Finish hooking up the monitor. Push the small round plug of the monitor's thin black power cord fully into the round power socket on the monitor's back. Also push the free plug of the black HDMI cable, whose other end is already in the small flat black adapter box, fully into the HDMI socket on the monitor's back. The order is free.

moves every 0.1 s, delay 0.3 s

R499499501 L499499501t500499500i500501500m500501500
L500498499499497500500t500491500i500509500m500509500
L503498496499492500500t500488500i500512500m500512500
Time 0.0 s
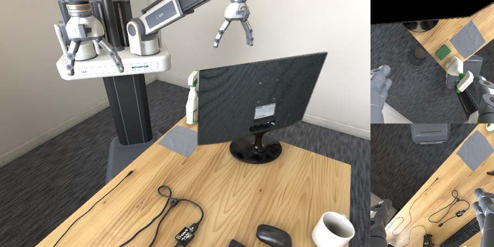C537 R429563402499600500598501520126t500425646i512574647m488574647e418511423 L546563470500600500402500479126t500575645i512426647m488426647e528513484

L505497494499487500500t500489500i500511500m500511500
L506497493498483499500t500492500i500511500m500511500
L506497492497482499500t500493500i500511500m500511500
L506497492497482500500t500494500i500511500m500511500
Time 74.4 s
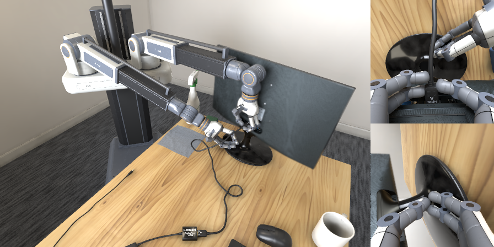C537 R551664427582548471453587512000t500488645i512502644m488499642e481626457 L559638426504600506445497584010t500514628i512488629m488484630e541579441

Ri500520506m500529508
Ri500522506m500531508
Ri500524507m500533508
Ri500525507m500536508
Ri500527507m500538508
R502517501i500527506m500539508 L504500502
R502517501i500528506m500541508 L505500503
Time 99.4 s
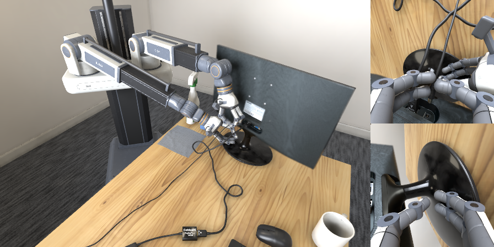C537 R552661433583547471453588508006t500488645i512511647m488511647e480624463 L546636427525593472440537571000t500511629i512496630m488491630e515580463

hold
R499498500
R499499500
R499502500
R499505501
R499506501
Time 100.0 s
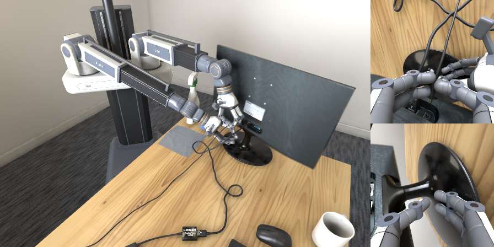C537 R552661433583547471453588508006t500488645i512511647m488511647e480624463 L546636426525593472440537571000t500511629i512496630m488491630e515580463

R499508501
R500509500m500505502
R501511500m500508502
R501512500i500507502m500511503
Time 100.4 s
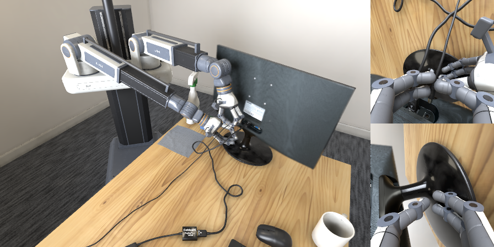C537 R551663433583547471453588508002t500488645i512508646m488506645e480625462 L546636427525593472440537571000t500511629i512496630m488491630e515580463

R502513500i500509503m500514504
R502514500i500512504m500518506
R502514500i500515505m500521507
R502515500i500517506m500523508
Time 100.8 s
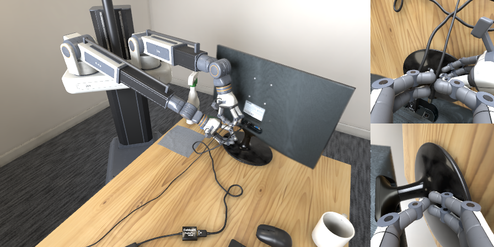C537 R551664433583547471453588508000t500488645i512502643m488500642e480626462 L546636427525593472440538571000t500511629i512496630m488491630e515580463

Ri500519506m500526508
Ri500521507m500529508
Ri500523507m500531508
Ri500525507m500533508
Ri500526507m500535508
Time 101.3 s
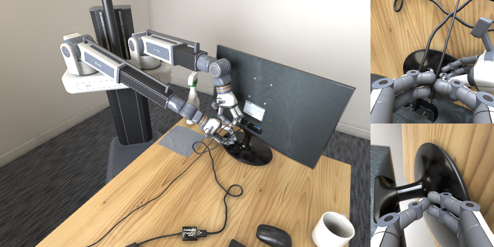C537 R551664433583548471453588509000t500488646i512501643m488499642e480627462 L546636427525593472440538571000t500511629i512496630m488491630e515581463

R502516500i500528507m500537508 L503501500
Ri500528506m500539508 L507501502501499499500
Ri500529506m500540508 L512502504501498499500
Ri500530506m500542507 L514503505501498498500
Ri500531506m500542507 L514502505
R502517501i500531505m500543506 L512501505
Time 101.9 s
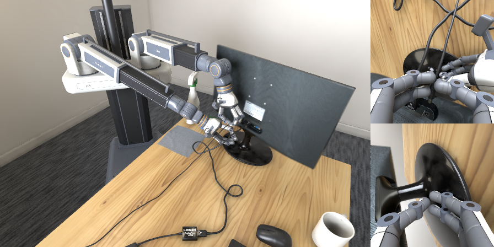C537 R551664433583547470453588509000t500488646i512504645m488502644e480626462 L547636428526593472440538571000t500511629i512496630m488491630e516581463

R501517501i500531505m500544506 L509501504
R501517501i500531505m500544505
R501517501m500544504
R500517501i500530504 L501500499
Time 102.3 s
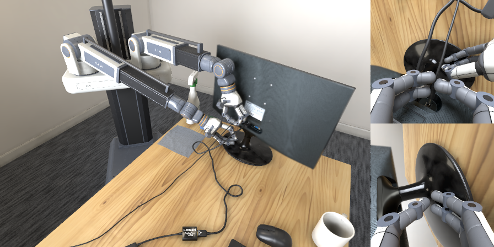C537 R551663433583547471453588509001t500488646i512507646m488505646e480626462 L552637430528592474439538570000t500511629i512496630m488491630e519581465

R500517501
R500517501
R499517501
R499517501i500526503
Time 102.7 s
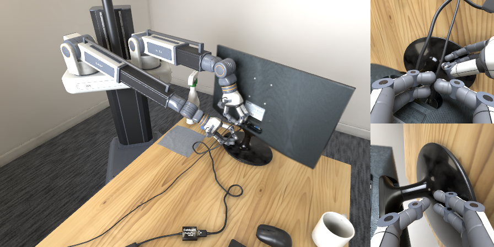C537 R552662433583547471453588509005t500488646i512511647m488509647e480625462 L553637431528592474440538570000t500511629i512496630m488491630e520581465

R499517501i500525503
hold
R499516501i500524503
Ri500523503
Ri500522503m500538503 L501502498
Ri500521503m500537503 L502502497
Ri500520503
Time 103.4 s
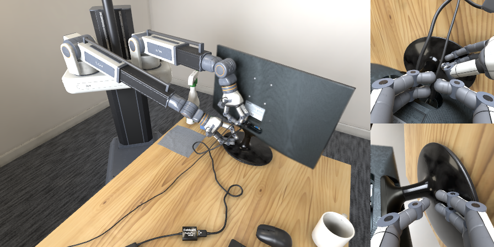C537 R552662433583547471453588509007t500488646i512514648m488512647e481625462 L553637431528592474440538570000t500511629i512496630m488491630e520581465

hold
Ri500519503m500536503
Ri500518503
hold
Ri500517503m500535503 L501501499
Ri500516503 L501502500501501499500
L501503501
Ri500515503m500534503 L501504501501502499500
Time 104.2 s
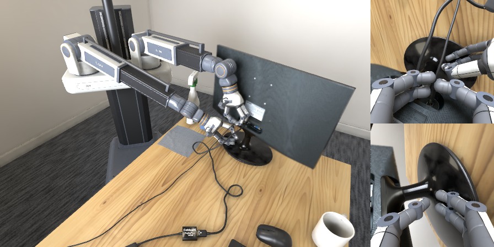C537 R552662433583547471453588509007t500488646i512513648m488512647e481625462 L553637431528592474440538570000t500511629i512496630m488491630e520582465

L502503501
Ri500514503
Ri500514503m500534504
Ri500513503 L501500500
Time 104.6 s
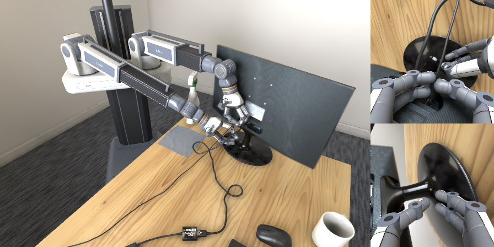C537 R552662433583547471453588509007t500488646i512513648m488511647e481625462 L554638431529592474441538571000t500511629i512496630m488491630e520583465

Rm500534504
R499516501m500534504 L502501500
Ri500513503m500534504
L502500500
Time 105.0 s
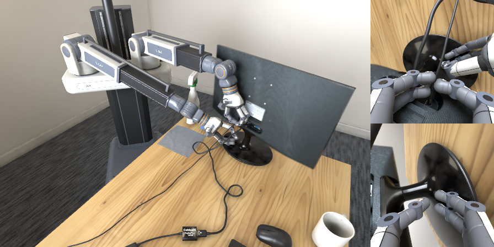C537 R552662433583547471453588509006t500488646i512512647m488510647e480625462 L554638432529592474442538572000t500511629i512496630m488491630e520583465

Ri500513502
L502500500
Ri500512502 L502501500
Ri500513503
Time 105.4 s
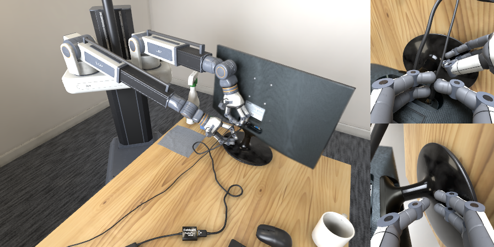C537 R552662433583547471453588509005t500488646i512511647m488510647e480625462 L555638432529592474442538572000t500511629i512496630m488491630e521583466

L502501500
L502500501
R499516501i500513503
L501501499
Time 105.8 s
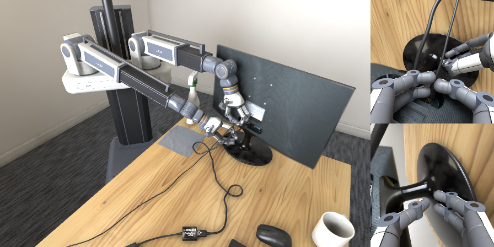C537 R552662433583547471453588509005t500488646i512511647m488510647e480625462 L555638432529592474442538572000t500511629i512496630m488491630e521583466

hold
hold
Rm500536504
hold
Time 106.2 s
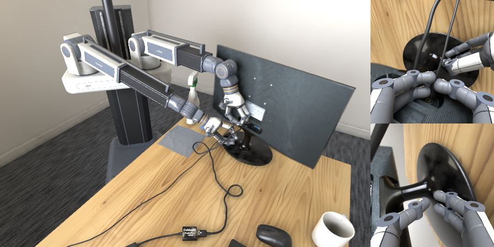C537 R552662433583547471453588509005t500488646i512510647m488509647e480625462 L555638432529592474442538572000t500511629i512496630m488491630e521583466

hold
L501500499500500500500
Ri500513504 L501500499501502499500
L501499499501503498500
L502499499501503498500
Rm500537504 L502499499501504498500
Ri500512503 L502499499502504498500
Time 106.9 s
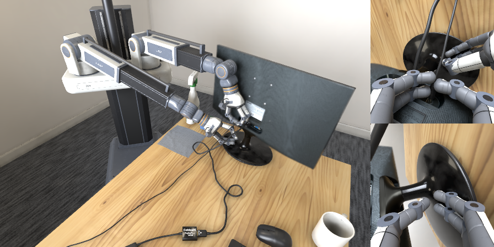C537 R552662433583547471453588509005t500488646i512511647m488509647e480625462 L555638432529592474444538573000t500511629i512496630m488491630e521583466

L503499499502503499500
L503499500
Ri500512502 L504499500
L504500500t500488493i500509495m500508495
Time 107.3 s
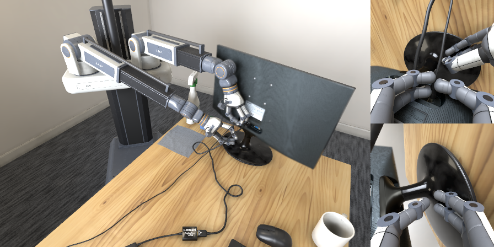C537 R552662433583547471453588509005t500488646i512511647m488509647e480625462 L555638432531592475448538577000t500511629i512496630m488492630e520583466

Rm500538504 L504500501
L504500501
L505500501
L505500502
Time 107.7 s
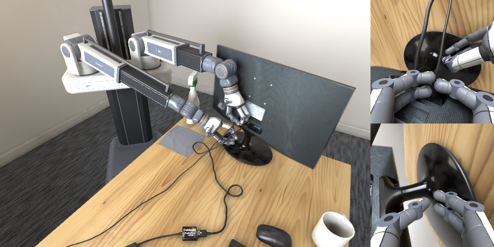C537 R552662433583547471453588509004t500488646i512510647m488509647e480625462 L556638432530592475449538577000t500511629i512496630m488493630e521582466

L505500502
L505500502
L506500502
Rm500539504 L501500499
hold
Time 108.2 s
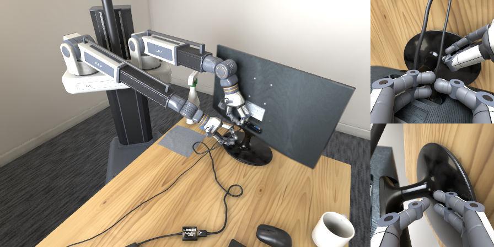C537 R552662433583547471454588509004t500488646i512510647m488509647e480625462 L556638432530592475449538577000t500511629i512496630m488493630e521583466

hold
hold
hold
R500516501 L502500499
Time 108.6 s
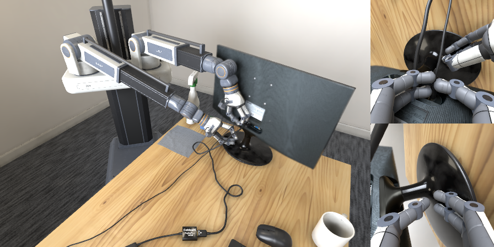C537 R552662433583547471453588509005t500488646i512510647m488509647e480625462 L556638433531592475449538577000t500511630i512496630m488492630e521583466

hold
L502500500500501499500
Rm500540504 L503500500501502499500
L504500501501502499500
L505500501501502499500
L506500502
L506499502500501499500
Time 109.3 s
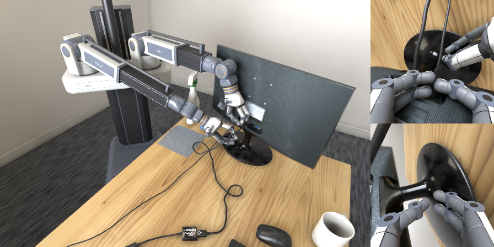C537 R552662433583547471453588509005t500488646i512510647m488509647e480625462 L556638433531592475451538579000t500511630i512496630m488493630e521583466

L507499502
L507500502
L508499503
Rm500540504 L508499504
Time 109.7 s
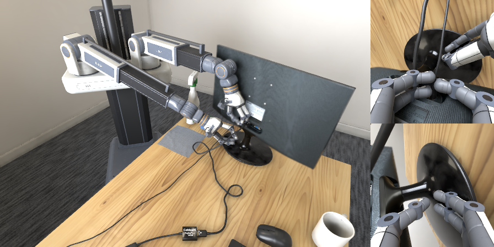C537 R552662433583547471453588509005t500488646i512510647m488509647e480625462 L556638433532591475453538580000t500511630i512496630m488493630e521583466

hold
hold
R499516501
Rm500541504
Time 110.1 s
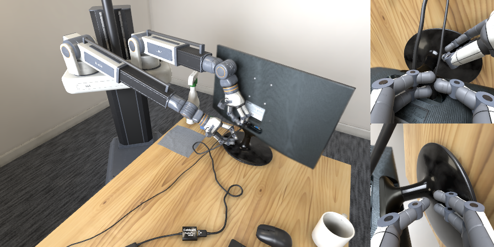C537 R552662433583547471454588509005t500488646i512510647m488509647e480625462 L556638433532591475454538580000t500511630i512496630m488493630e521583467

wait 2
R500516501i500513502 L507499502
Rm500540503 L505499500
L503499499
Ri500513503 L501499498
L501500498
L500500497
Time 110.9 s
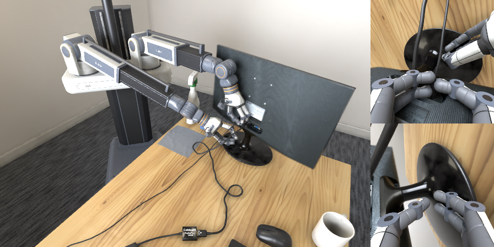C537 R552662433583547471454588509005t500488646i512510646m488510647e480625462 L556638433532591475454538580000t500511630i512496630m488493630e521583466

R500516502 L499499497
L499499496
hold
Ri500513504
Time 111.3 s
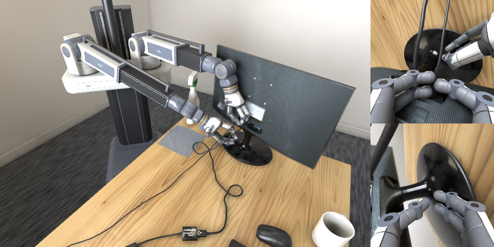C537 R552662433583547471453588509005t500488646i512511646m488510647e480625462 L556638433532591475453538580000t500511630i512496630m488493630e520583466

L499500497
hold
R500516501i500512503
hold
hold
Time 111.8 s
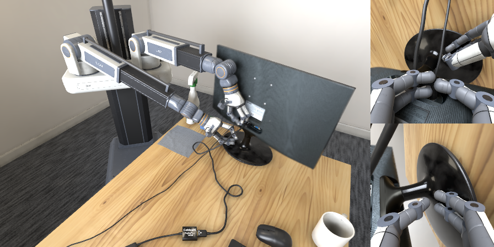C537 R552662433583547471453588509005t500488646i512511647m488510647e480625462 L556638433532591475453538580000t500511630i512496630m488493630e520583466

Ri500511503m500539503 L500500499
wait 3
Ri500511502m500539502 Lt500489493i500509495m500507496
R500516501m500538502 Lt500495496i500501498m500501498
Lt500504499i500491500m500493500
Ri500511503 Lt500508500i500486500m500489501
Rm500540504 Lt500509500i500486500m500488501
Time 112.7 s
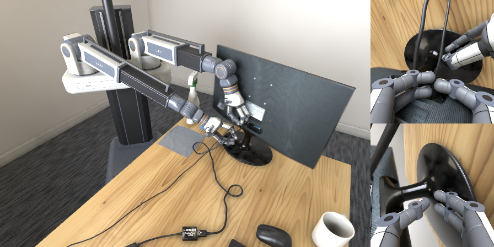C537 R552662433583547471453588509005t500488646i512511647m488510647e480625462 L556638433532591475453538580000t500511630i512496630m488493630e520583466

L501501499i500491500m500490501
Rm500541504 Lt500502500i500497500m500496500
Ri500512503 Lm500500501
Rm500542505 Lm500502500
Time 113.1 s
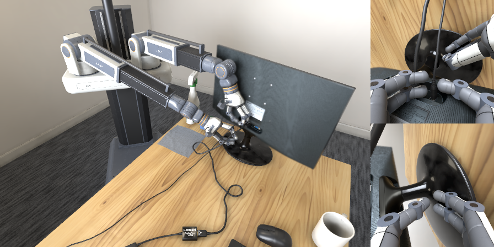C537 R552662433583547471453588509004t500488646i512510647m488508646e480625462 L556638433532591475453538580016t500518629i512484630m488484630e520583466

hold
R500512501
R500504501m500542504
R495497503 L499499498
R482495507i500507501m500537502 L495497497
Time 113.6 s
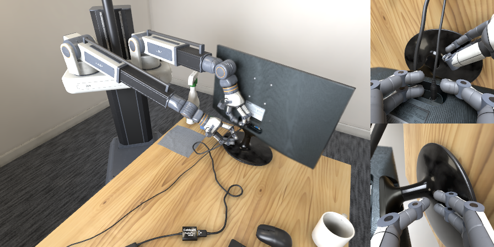C537 R552662433583547471453588509005t500488646i512511647m488510647e480625462 L556638433532591475453538580021t500520629i512481630m488481631e520583466

R469493511i500496499m500529500 L490493496
R459488514i500491498m500520500 L487487497
R455482515i500491498m500510500 L484481498
R453478514i500494498m500488500 L480476498
